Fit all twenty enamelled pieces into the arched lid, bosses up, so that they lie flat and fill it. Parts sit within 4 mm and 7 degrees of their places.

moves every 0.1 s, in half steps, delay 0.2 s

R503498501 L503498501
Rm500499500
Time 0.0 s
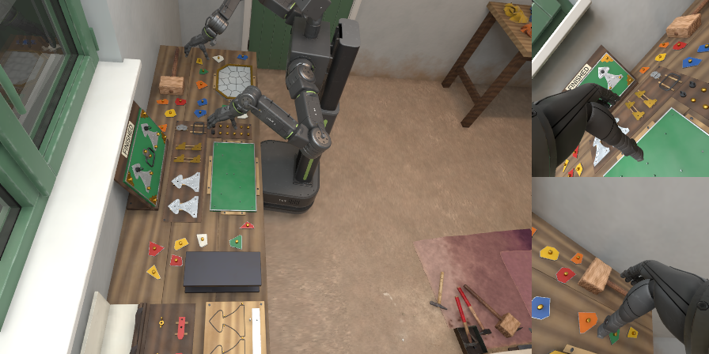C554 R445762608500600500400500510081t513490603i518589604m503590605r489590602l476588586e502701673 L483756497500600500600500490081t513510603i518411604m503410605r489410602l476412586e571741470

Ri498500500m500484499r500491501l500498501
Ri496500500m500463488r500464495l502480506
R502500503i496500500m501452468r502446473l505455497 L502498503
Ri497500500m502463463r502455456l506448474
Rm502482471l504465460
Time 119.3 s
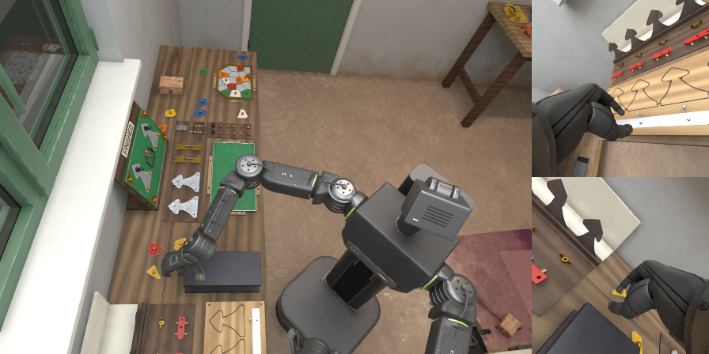C554 R445789359502600499401502511010t513524604i513555605m505537562r491534556l482533550e510735423 L533777278500600500584500555010t513476605i513444605m505464562r492466556l482467550e623730262

R435590532502558503500
R468588517
R487574510
R498548504
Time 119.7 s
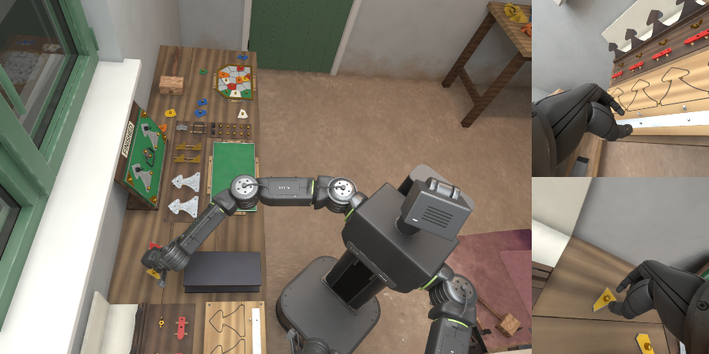C554 R434802364501600500409501542010t513524604i513555605m505537562r491534556l482533550e509742408 L533777278500600500584500555010t513476605i513444605m505464562r492466556l482467550e623730262

hold
hold
hold
hold
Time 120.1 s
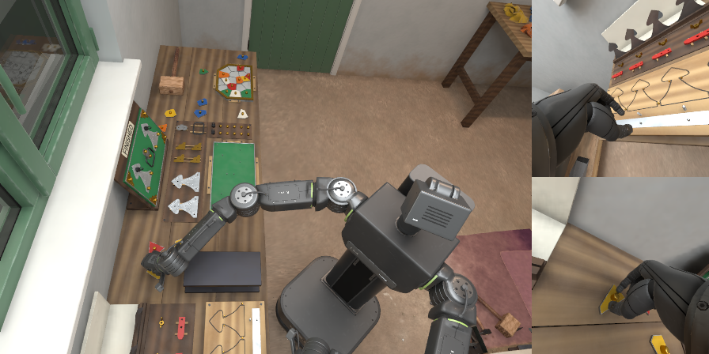C554 R434807364500600500409500542010t513524604i513555605m505537562r491534556l482533550e509745406 L533776278500600500584500555010t513476605i513444605m505464562r492466556l482467550e623730262

R502498503
R500498504
hold
hold
hold
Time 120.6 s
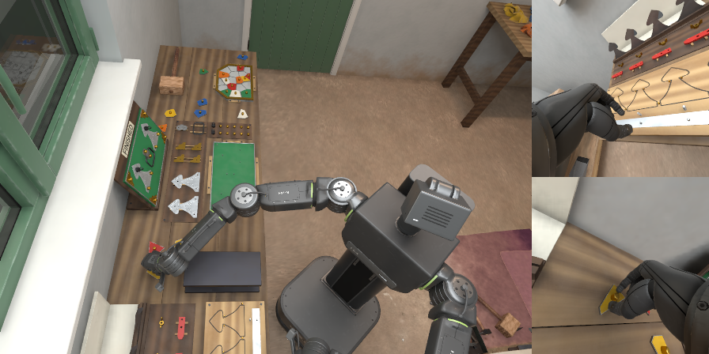C554 R433807365500600500409500542010t513524604i513555605m505537562r491534556l482533550e509745406 L533777278500600500584500555010t513476605i513444605m505464562r492466556l482467550e623730262

hold
Rt499504500i500495500
hold
R501496502
Rt500504500i501495500
Ri500495500
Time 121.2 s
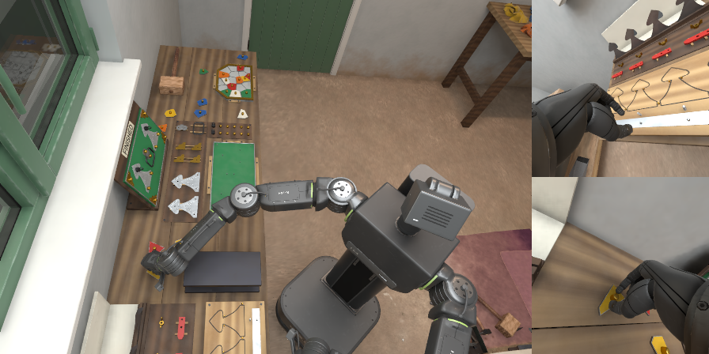C554 R433807365500600500409500542005t512527604i513552605m505537562r491534556l482533550e509745406 L533777278500600500584500555010t513476605i513444605m505464562r492466556l482467550e623730262

Rt500503500
Ri500497499
R504498500t501507498i501493497m500500498r500500498l500501499
R504488500m500500497l501500498
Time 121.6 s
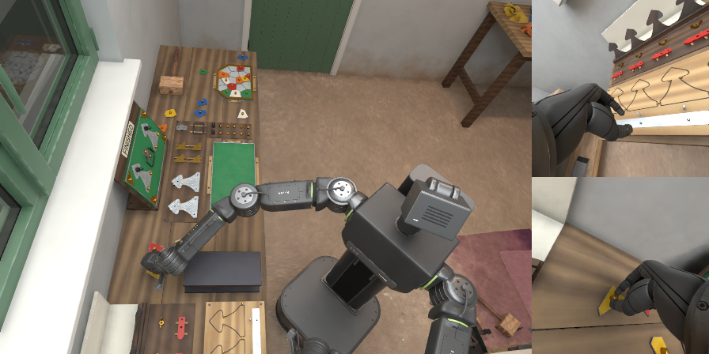C554 R433807365500600500409500543002t512528605i513549606m505537562r491534556l482533550e509745406 L533777278500600500584500555010t513476605i513444605m505464562r492466556l482467550e623730262

R505468501t501509497i501491497r500500497
R515434510500490500500m500500497l501500498e496464540
R533400524500474500500m500500497r500500498l501500498e496446586
R561378550500448500500t501508498r500500498
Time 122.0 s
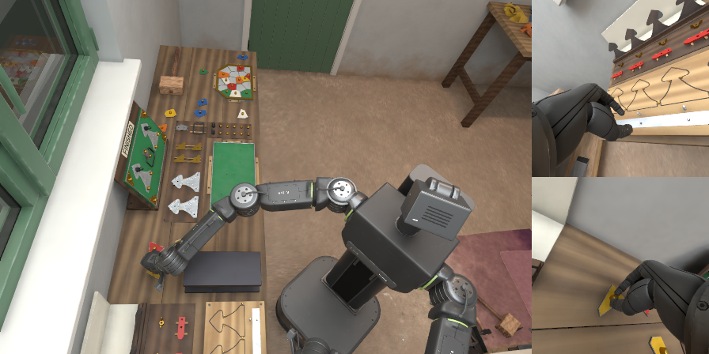C554 R433803365500600500409500542001t512529604i513548605m505537559r491534553l482533548e509743408 L532777278500600500584500555010t513476605i513444605m505464562r492466556l482467550e623730262

R593374577500418500500m500500497r500500498l500500498
R621394599500394500500
R641426613500378500500m500500498r500500498
R650458619502370499500
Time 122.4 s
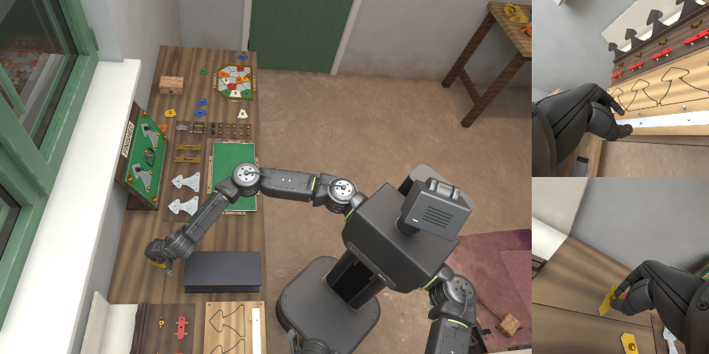C554 R444786374500600500400500508001t512529604i513548605m505537556r492533551l482533545e513734435 L533777278500600500584500555010t513476605i513444605m505464562r492466556l482467550e623730262

R654480622502366499500
R654490622500364500500i501492498m500500499r500501499l500501499
R653494620499364498500e640492623
R651494621497364499500e628502595
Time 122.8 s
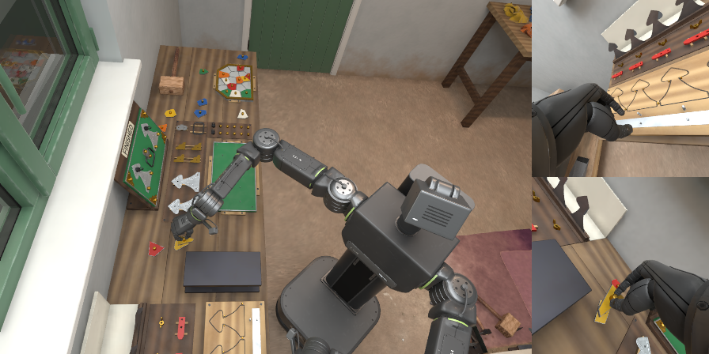C554 R467781393500600502419501442001t512529605i513548606m506537555r492534550l482533545e533731465 L533776278500600500584500555010t513476605i513444605m505464562r492466556l482467550e623730262

R650494619497364499500e618514571
R644496614495370499500e599520552
R632498602495378499500r500501499l500501500e578510537
R606504583496400498500e552492524
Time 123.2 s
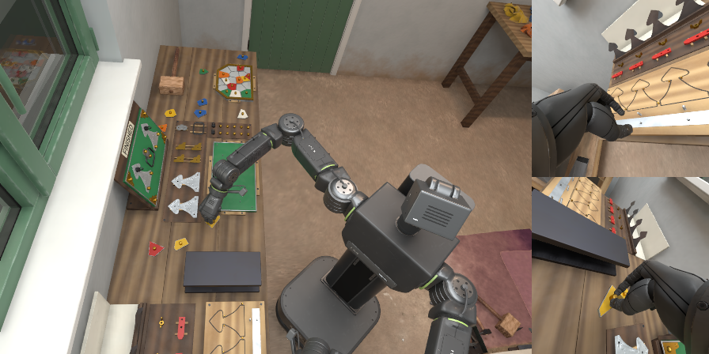C554 R487781409499600502468502405001t512529605i513548606m506537554r492534549l482534544e553732478 L533776278500600500584500555010t513476605i513444605m505464562r492466556l482467550e623730262

R576512559498430497500e530476510
R545520536498458497500e508472502
R523522519
R511518507
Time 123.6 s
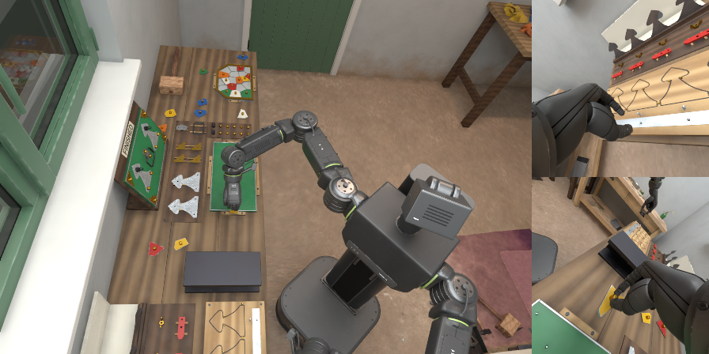C554 R504783422499600500520500402001t512529605i513548606m506537554r492535548l482535544e560730481 L533776278500600500584500555010t513476605i513444605m505464562r492466556l482467550e623729262

hold
hold
R503500501
hold
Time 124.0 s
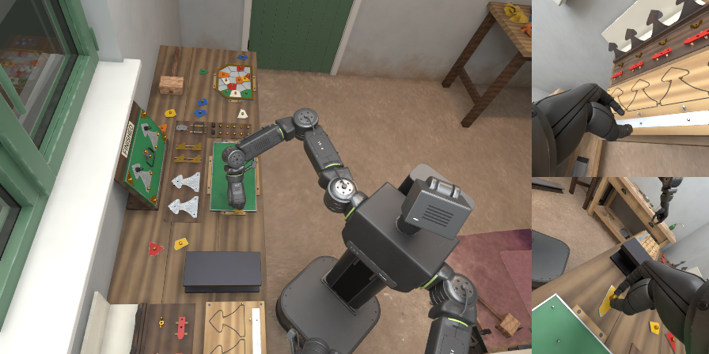C554 R505785423500600499524499403001t512529605i513548606m506537554r492535548l482535544e560729481 L533777278500600500584500555010t513476605i513444605m505464562r492466556l482467550e623730262

hold
B499499500
B497496500
B494491500
B490485500
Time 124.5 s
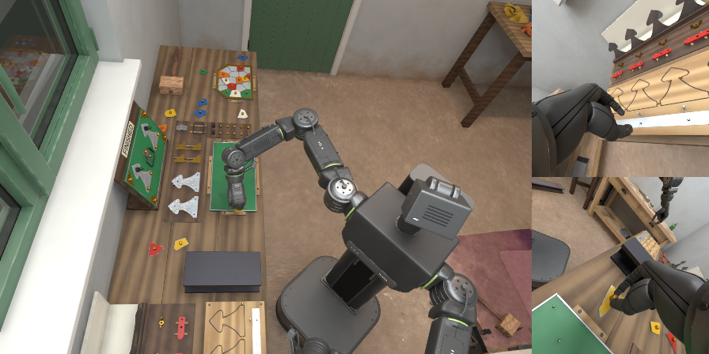C554 R505785423500600500524500403001t512529605i513548606m506537554r492535548l482535544e560729482 L533777279500600500584500555010t513476605i513444605m505464562r492466556l482467550e623730263

B487480500
B483475500
B480470500
B477466500
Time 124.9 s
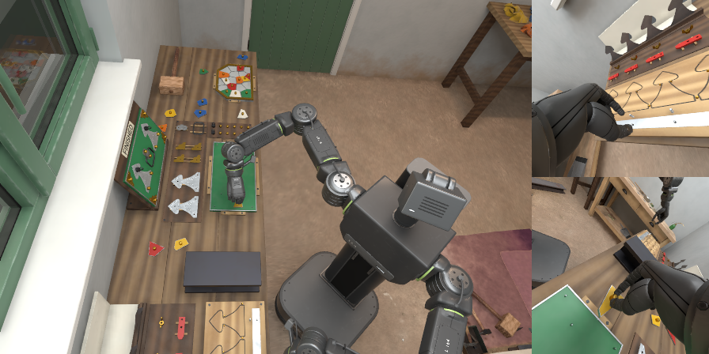C554 R503785434500600500523500403001t512529605i513548606m506537554r492535548l482535544e558729491 L531777290500600500584500555010t513476605i513444605m505464562r492466556l482467550e621730272

B475462499
B472458499
B469454500
B466450500
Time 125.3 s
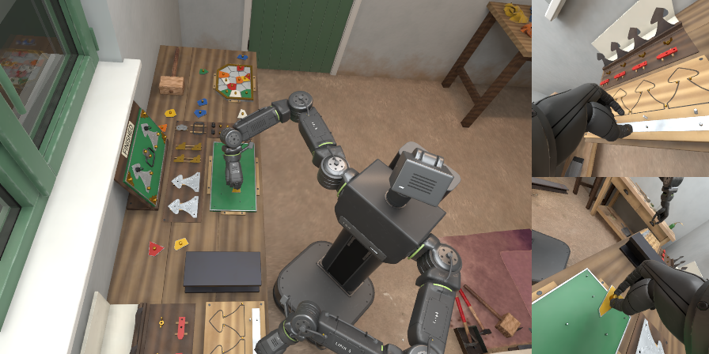C554 R500785451500600500523500403001t512529605i513548606m506537554r492535548l482535544e555729509 L528777306500600500584500555010t513476605i513444605m505464562r492466556l482467550e618730290

B464447500
B463444499
B461442500
B459440500
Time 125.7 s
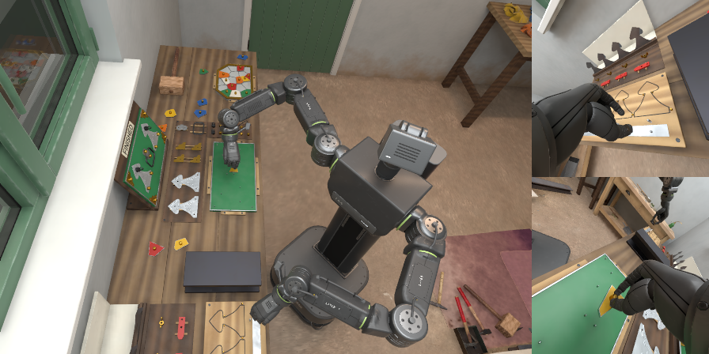C554 R495785481500600500523500403001t512529605i513548606m506537554r492535548l482535544e551729535 L523776336500600500584500555010t513476605i513444605m505464562r492466556l482467550e614730316

B458438500
B458437499
B457436499
B457436499
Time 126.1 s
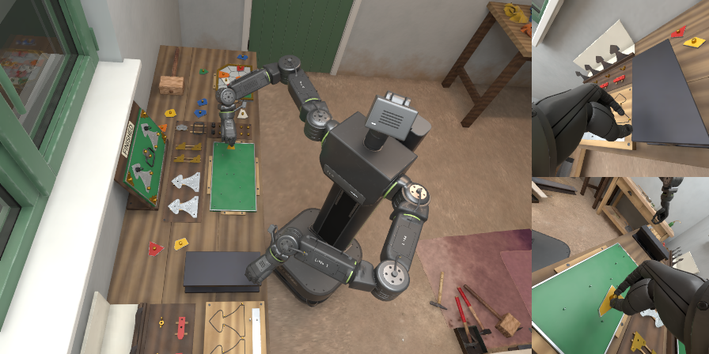C554 R490785511500600499523499403001t512529605i513548606m506537554r492535548l482535544e546729565 L518776367500600500584500555010t513476605i513444605m505464562r492466556l482467550e609730346

B457435500
B457436500
B457437500
B458438499
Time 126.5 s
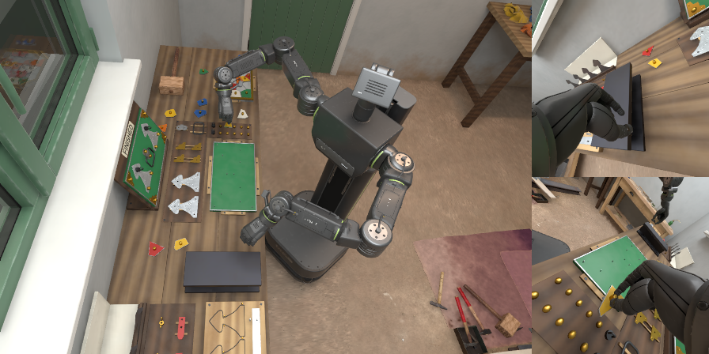C554 R486785539500600500523499403001t512529605i513548606m506537554r492535548l482535544e541729597 L513777394500600500584500555010t513476605i513444605m505464562r492466556l482467550e604730378

B459439499
B460441500
B462444500
B464447500
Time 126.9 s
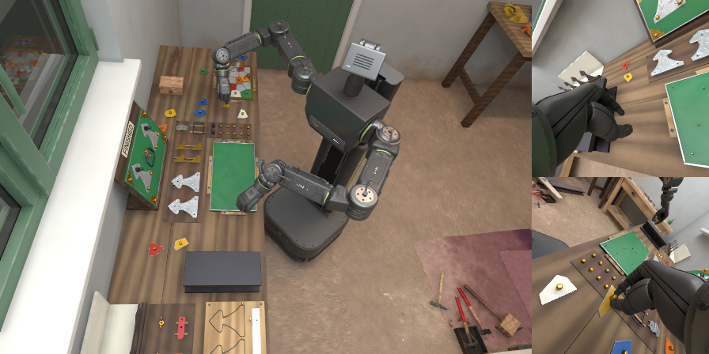C554 R481785570500600499523499403001t512529605i513548606m506537554r492535548l482535544e537729627 L508776425500600500584500554010t513476605i513444605m505464562r492466556l482467550e599730408

B467450499
B469453500
B471457500
B473461500
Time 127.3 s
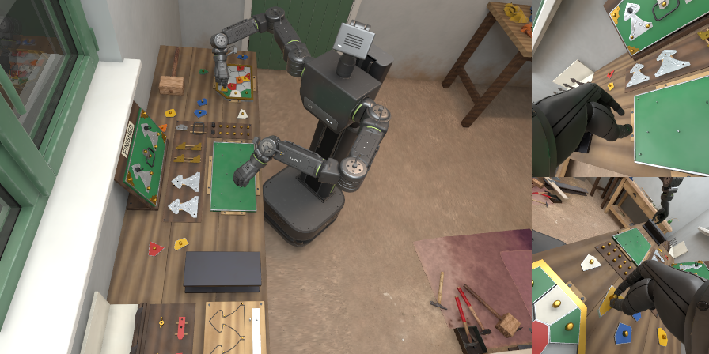C554 R477785597500600499523499403001t512529605i513548606m506537554r492535548l482535544e533729652 L504777452500600500584500554010t513476605i513444605m505464562r492466556l482467550e595730433

R504498500501500502500 B476465499
B480469500
B483474500
B486479500
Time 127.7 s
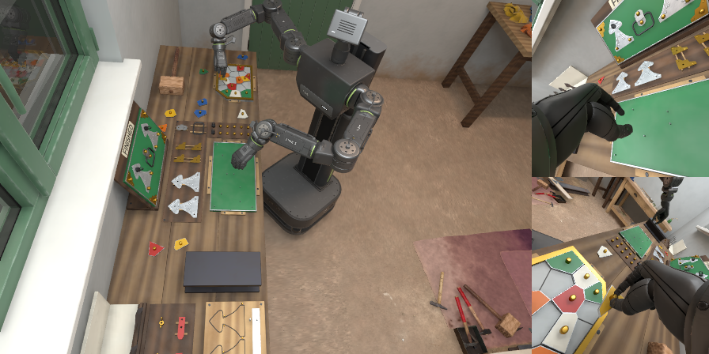C554 R475785613500600500523500403001t512529605i513548606m506537554r492535548l482535544e530729670 L502776468500600500584500554010t513476605i513444605m505464562r492466556l482467550e592730451

B489484500
B493490500
B496495500
hold
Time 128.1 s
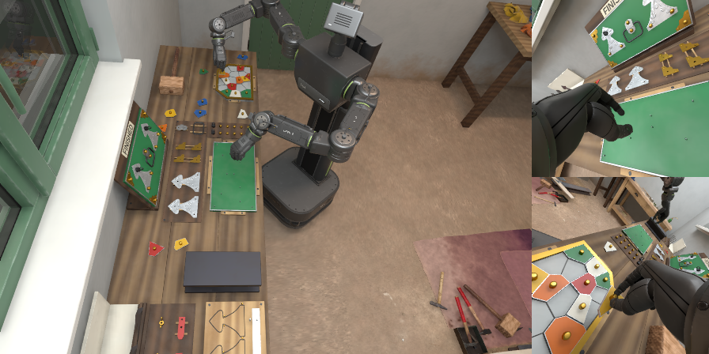C554 R473785622500600500523500403001t512529605i513548606m506537554r492535548l482535544e529729678 L500776477500600500584500554010t513476605i513444605m505464562r492466556l482467550e591730459

hold
hold
hold
hold
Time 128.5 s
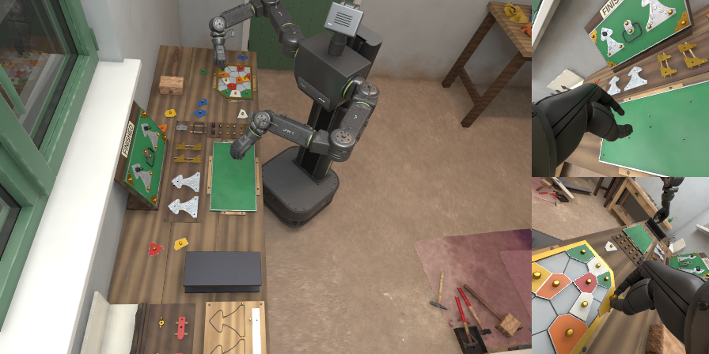C554 R473785621500600500523500403001t512529605i513548606m506537554r492535548l482535544e529729679 L500777476500600500584500554010t513476605i513444605m505464562r492466556l482467550e591730460

R503506501500492500500
R499518498500484500500
R496544498500466500500
R492564498500450500500e433498471
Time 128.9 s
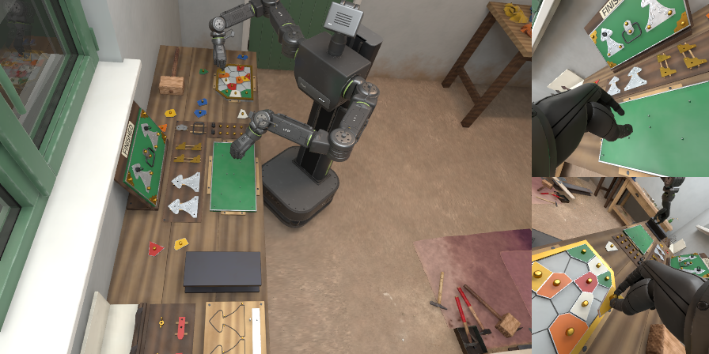C554 R473787621500600500527500404001t512529605i513548606m506537554r492535548l482535544e528729679 L500776476500600500584500554010t513476605i513444605m505464562r492466556l482467550e591730460

R493574500500450500500
R496570500500460500500
R500554500500476500500
R502536499
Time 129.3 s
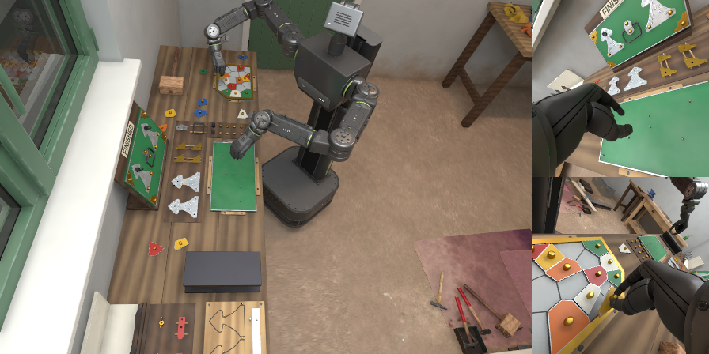C554 R472797621500600499548499412001t512529605i513548606m506537554r492535548l482535544e519729675 L500777476500600500584500554010t513476605i513444605m505464562r492466556l482467550e591730460

R503520501
hold
R503502501501500502500
hold
